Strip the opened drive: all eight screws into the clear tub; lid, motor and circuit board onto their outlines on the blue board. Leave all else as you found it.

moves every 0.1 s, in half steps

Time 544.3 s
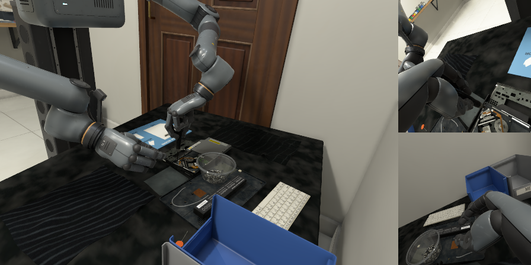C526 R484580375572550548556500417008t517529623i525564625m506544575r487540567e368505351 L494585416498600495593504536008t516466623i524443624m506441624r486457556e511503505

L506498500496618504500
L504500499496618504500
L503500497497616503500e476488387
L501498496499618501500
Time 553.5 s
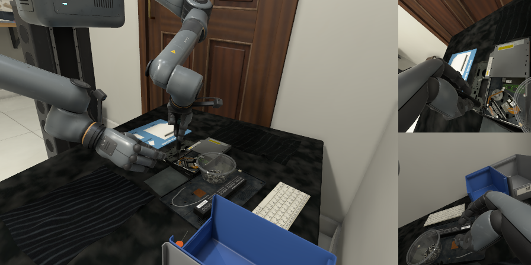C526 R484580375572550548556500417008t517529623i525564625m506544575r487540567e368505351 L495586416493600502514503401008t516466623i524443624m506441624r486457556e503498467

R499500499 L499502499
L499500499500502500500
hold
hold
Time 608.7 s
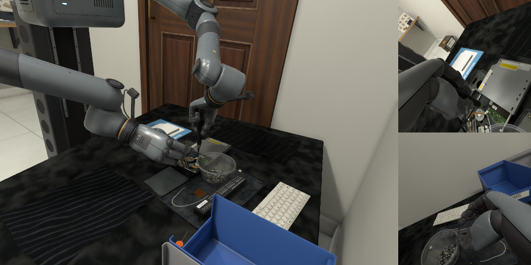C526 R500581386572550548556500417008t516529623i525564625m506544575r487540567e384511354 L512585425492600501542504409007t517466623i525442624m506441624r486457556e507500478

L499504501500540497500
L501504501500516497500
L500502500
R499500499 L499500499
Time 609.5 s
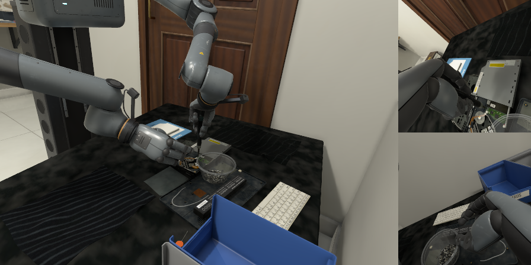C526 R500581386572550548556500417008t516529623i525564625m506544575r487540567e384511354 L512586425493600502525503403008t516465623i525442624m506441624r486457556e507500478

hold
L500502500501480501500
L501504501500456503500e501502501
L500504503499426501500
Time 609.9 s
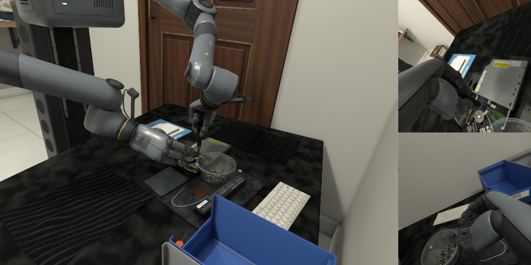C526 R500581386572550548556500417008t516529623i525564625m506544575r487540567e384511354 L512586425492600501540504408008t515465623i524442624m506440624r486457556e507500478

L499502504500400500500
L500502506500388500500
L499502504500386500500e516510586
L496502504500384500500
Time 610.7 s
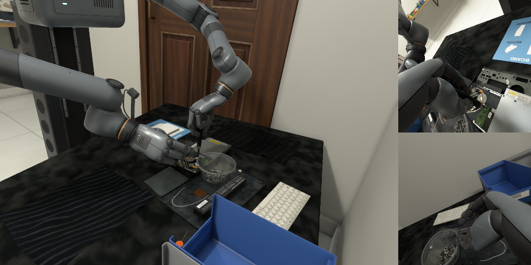C526 R500581386572550548556500417008t516529623i525564625m506544575r487540567e384511354 L511586425501600493587502549008t515465623i524442624m506440624r486457556e510502515

L491500497499408499500e489482576
L496502496499414499500
L497502497497420500500
L499500499497424500500e461538551
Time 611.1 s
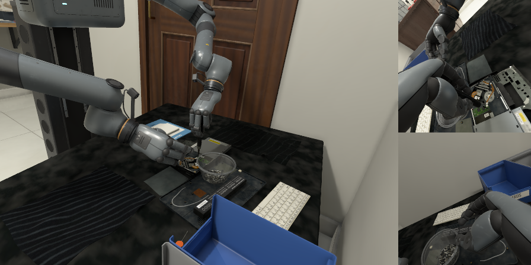C526 R500581386572550548556500417008t516529623i525564625m506544575r487540567e384511354 L510586425505600495539502592008t515465623i524442624m506440624r486457556e507500528

L501500501499426499500
L504502501499424499500
L503502500500412497500
L500500497499396496500e378622495
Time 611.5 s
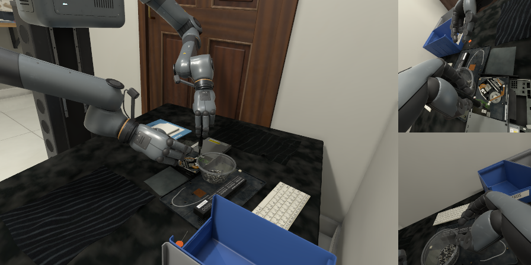C526 R500581386572550548556500417008t516529623i525564625m506544575r487540567e384511354 L511586425506600499481502598008t515465623i524442624m506440624r486457556e493517536

L499498496500388494500
L497498494501384496500
L499498493501384496500t507465482m500521488
L499500496501384496500e424556392
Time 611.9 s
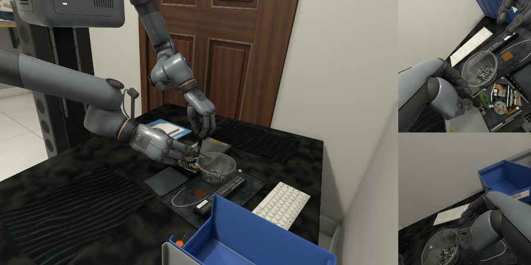C526 R500581386572550548556500417008t516529623i525564625m506544575r487540567e384511354 L511585424505600504413502550008t516465623i524442624m506440624r486457556e468539523

L500500497501384496500
L500500497501386496500e473514381
L500494497503408497500
L503488497501438499500e497496432
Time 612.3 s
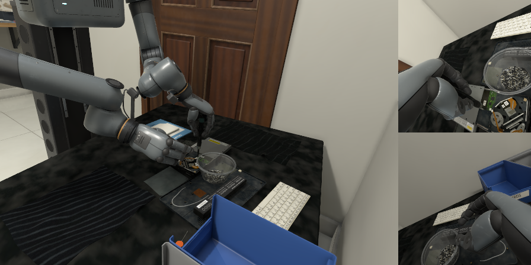C526 R500581386572550548556500417008t516529623i525564625m506544575r487540567e384511354 L511585423501600507404503473008t517465623i525442624m506441624r486457556e460543500

L500488500501504501500e511498506
L497492503501574501500e518500576
R500498503 L496498507500610503500e528492617
L497496503499616504500e546474618
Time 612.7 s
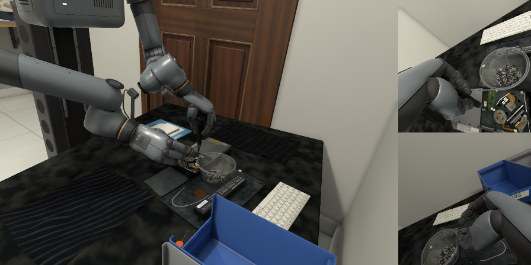C526 R500581386572550548556500417008t516529623i525564625m506544575r487540567e384511354 L511584424503600507401502510008t517465623i525442624m506441624r486457556e464542511

L500498500499618504500
R500500497 L499498499499618504500
L500498503497620506500e591420584
R500500500 L503496506496618504500
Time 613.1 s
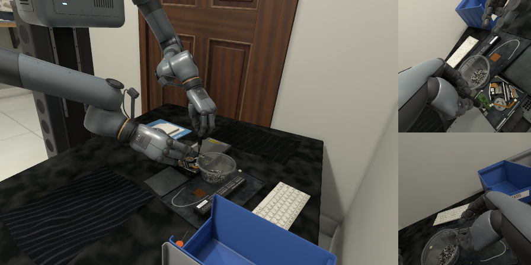C526 R500581386572550548556500417008t516529623i525564625m506544575r487540567e384511354 L511584424505600504444500583008t517465623i525442624m506441624r486457556e480530532

L507496504494604503500
L507496501496590504500
L506494500496582504500
L500494497496580504500
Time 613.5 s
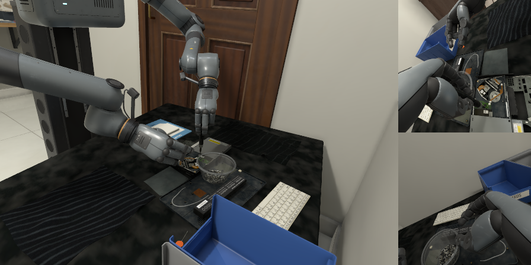C526 R500581386572550548556500417008t516529623i525564625m506544575r487540567e384511354 L511584425505600498512501599008t517465623i525442624m506441624r486457556e500509534

L490496493497582503500
L490496493497586503500
L496498499497590503500
L501498504496594504500
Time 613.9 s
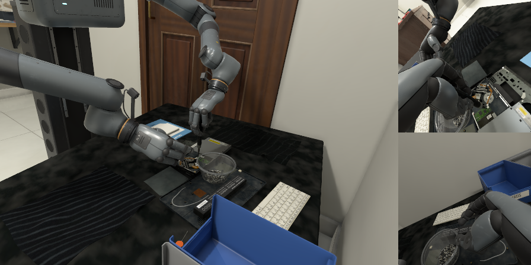C526 R500581386572550548556500417008t516529623i525564625m506544575r487540567e384511354 L510585424502600495569503573008t517465623i525442624m506441624r486457556e509502522

L504498504497604506500
L506498503497614506500
L507498499497618503500e503502377
L504500499497618503500e498488380
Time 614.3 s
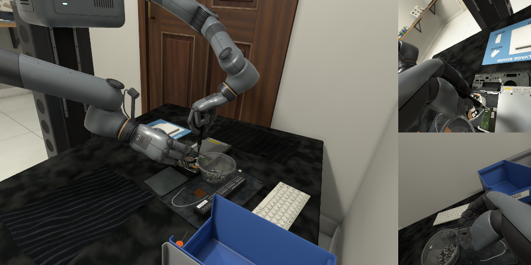C526 R500581386572550548556500417008t516529623i525564625m506544575r487540567e384511354 L512585425494600494600506500008t517465623i525442624m506441624r486457556e510504500

L503498497499618501500e491482387
L503498497497618500500
L503498497497618500500e484486428
L500500497499612499500
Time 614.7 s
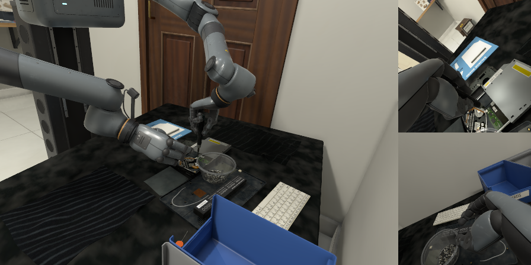C526 R500581386572550548556500417008t516529623i525564625m506544575r487540567e384511354 L512585425491600498571505430008t517465623i525442624m506441624r486457556e508501480

L499502499499582496500
R501500501 L497504500497550497500
L500502500499524499500
L500502500
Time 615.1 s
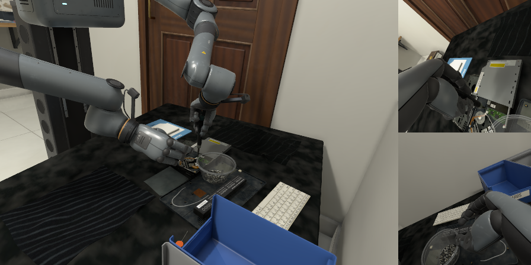C526 R500581387572550548556500417008t516529623i525564625m506544575r487540567e384511354 L512586425492600501526503403008t517465623i525442624m506441624r486457556e507500478

R499500499 L499502499
Lt505465483i499518492
hold
hold
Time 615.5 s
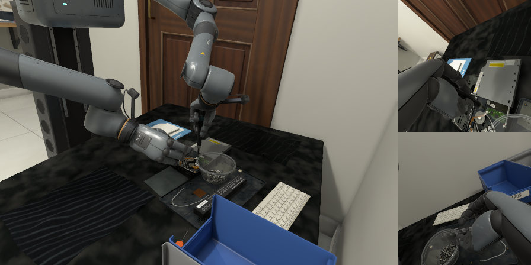C526 R500581386572550548556500417008t516529623i525564625m506544575r487540567e384511354 L512586425492600502525503403008t517465623i525442624m506441624r486457556e507500477

L500496500
L500494500
L501498501
L501504501
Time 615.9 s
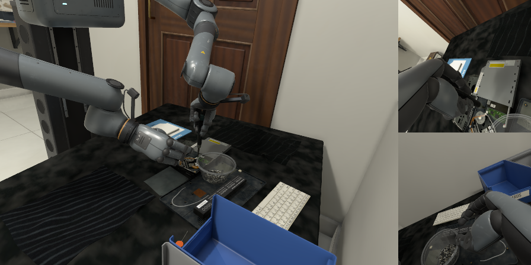C526 R500581386572550548556500417008t516529623i525564625m506544575r487540567e384511354 L512585425492600501525503403008t517465623i525442624m506441624r486457556e507500477

hold
hold
hold
L499502499501480499500
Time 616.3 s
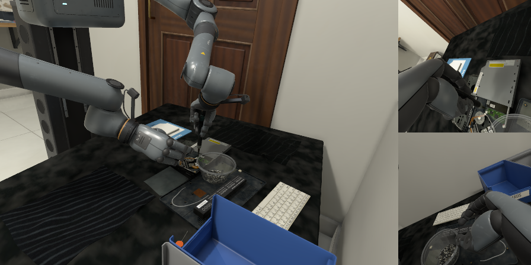C526 R500581386572550548556500417008t516529623i525564625m506544575r487540567e384511354 L512586425492600501527503404008t517465623i525442624m506441624r486457556e507500477

L497504500501456499500
L497504503501426499500e504506518
L497502506500400500500
L500502506500388500500
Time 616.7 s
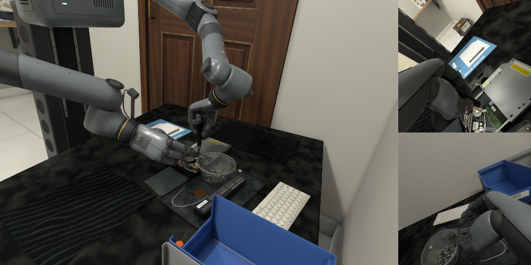C526 R500581386572550548556500417008t516529623i525564625m506544575r487540567e384511354 L512586425494600498578503437008t517465623i525442624m506441624r486457556e508502482

L499502504500386500500e518508585
L496502504500384500500
L494500503499384501500
L494500503499384501500e500498617
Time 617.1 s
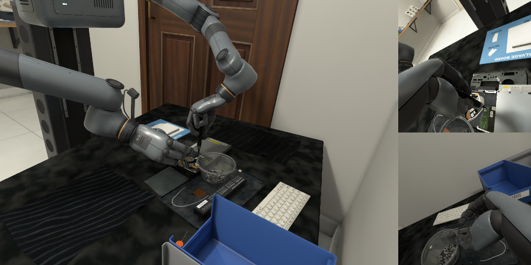C526 R500581386572550548556500417008t516529623i525564625m506544575r487540567e384511354 L511586426498600494598503519008t517465623i525442624m506441624r486457556e511503503

L494502500500388500500
L491500497500396500500
R499500499 L490500496499404499500
L493500496499414499500
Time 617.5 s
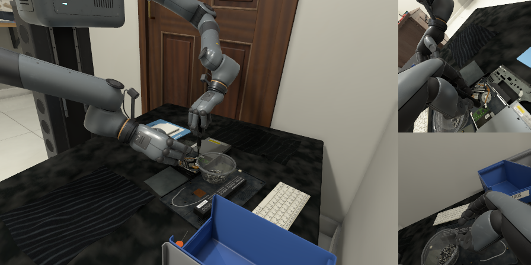C526 R500581386572550548556500417008t516529623i525564625m506544575r487540567e384511354 L510586425503600495558502581008t517465623i525442624m506441624r486457556e509501523

L497500497499424499500
L500500497499428499500
L503500500497428497500e445560547
L504500501497426497500
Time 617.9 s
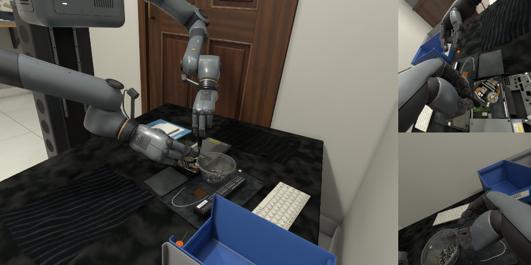C526 R500581386572550548556500417008t516529623i525564625m506544575r487540567e384511354 L510586424505600497515503599008t517465623i525442624m506441624r486457556e502506533

L503500503499414499500
L500500500500402497500
L497500497499392496500
L497500494500386494500
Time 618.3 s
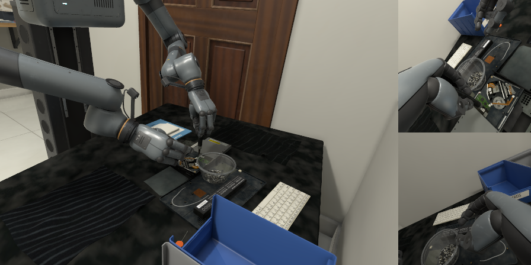C526 R500581386572550548556500417008t516529623i525564625m506544575r487540567e384511354 L511585424506600501438503578008t517465623i525442624m506441624r486457556e480529534

L497500494501384496500
L500498494501384496500e420562393
L499500496501382496500
L500500497503384497500e468520379
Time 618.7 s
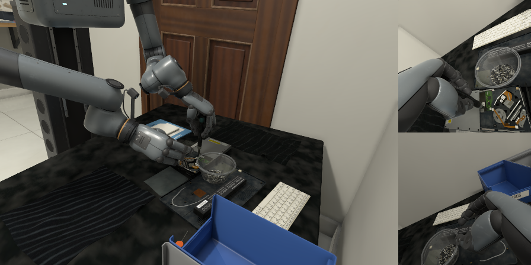C526 R500581386572550548556500417008t516529623i525564625m506544575r487540567e384511354 L511585424503600505400503502008t517465623i525442624m506441624r486457556e462543513

L500494497501402499500e492502397
L503488497501432499500
L501488499501492499500
L496492501501562501500
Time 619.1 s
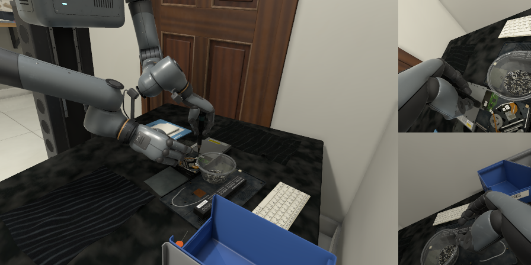C526 R500581386572550548556500417008t516529623i525564625m506544575r487540567e384511354 L511584423502600507403504475008t517465623i525442624m506441624r486457556e460543499

L496496504501604504500
R501498504 L499498504500616506500
L500498503499618504500
R499500499 L499498499499620504500e573442603
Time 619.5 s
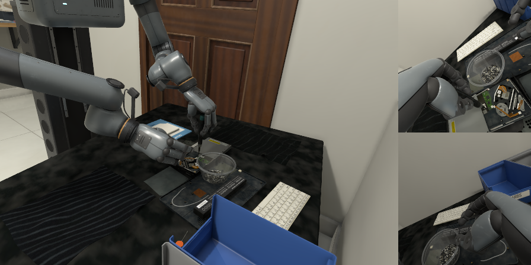C526 R500581387572550548556500417008t516529623i525564625m506544575r487540567e384511354 L511584424505600505418501557008t517465623i525442624m506441624r486457556e469539522

L500498500496618504500
L504496504496620504500
L506496506496608504500e611390536
L507496501496590504500
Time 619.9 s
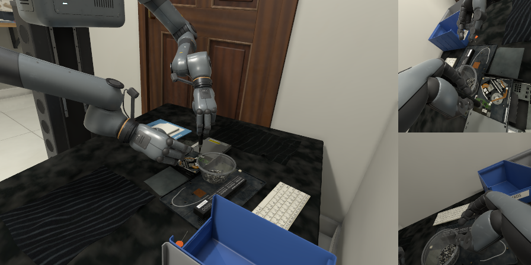C526 R500581386572550548556500417008t516529623i525564625m506544575r487540567e384511354 L511584425505600500487501599008t517465623i525442624m506441624r486457556e490520536

L508496500496582504500
L500496497496580504500
R500500500 L491494494496582504500
L490496493497588503500t504465483i499519492
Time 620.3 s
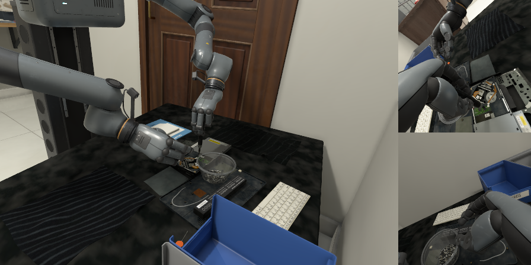C526 R500581386572550548556500417008t516529623i525564625m506544575r487540567e384511354 L511584424502600496546503589008t517465623i525442624m506441624r486457556e507502529

L496498499499590504500
L500498503497596506500
L504498504496604504500
L506498503496614504500
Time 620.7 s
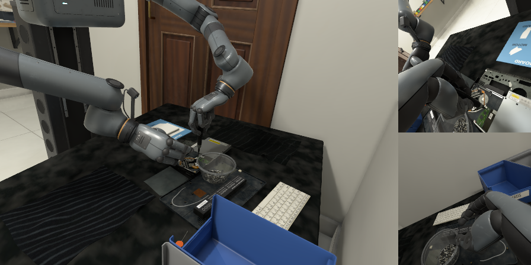C526 R500581386572550548556500417008t516529623i525564625m506544575r487540567e384511354 L511585425497600494594505535008t516466623i524442624m506441624r486457556e510503513

L506498500499618504500
L506498497499618504500e497490374
L504498496497618503500
L503498497497618500500e485484404
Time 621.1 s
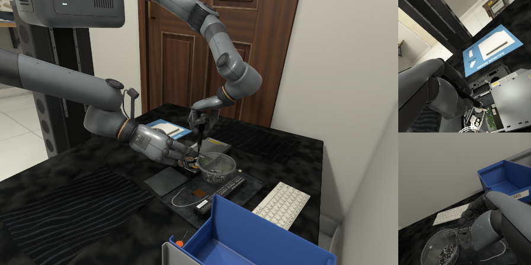C526 R500581386572550548556500417008t516529623i525564625m506544575r487540567e384511354 L512585425491600498586507450008t516466623i524442624m506441624r486457556e509503488

L500498497497620500500
L500498497497614497500
R501500501 L499502499497586497500
L497504500500552497500
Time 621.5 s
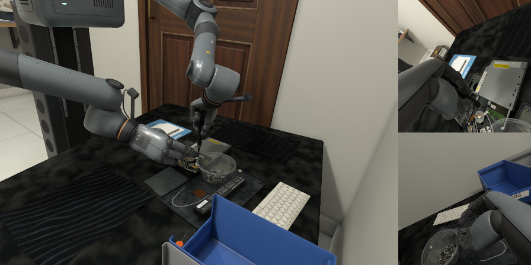C526 R500581386572550548556500417008t516529623i525564625m506544575r487540567e384511354 L513585425492600502532504405008t516466623i524442624m506441624r486457556e507500478

L497504500500524497500
L499502499
R499500499 L499502499500502500500
Le500494494
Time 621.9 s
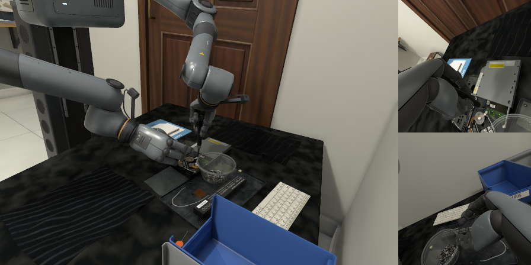C526 R500581386572550548556500417008t516529623i525564625m506544575r487540567e384511354 L512586425493600502525504403008t516466623i524442624m506441624r486457556e507500477

L500500500
hold
hold
L500496500
L500494500
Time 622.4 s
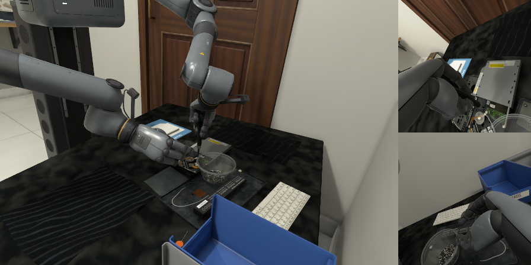C526 R500581386572550548556500417008t516529623i525564625m506544575r487540567e384511354 L512586425493600502525504403008t516466623i524442624m506441624r486457556e507499477

L500498500
L500504500
hold
hold
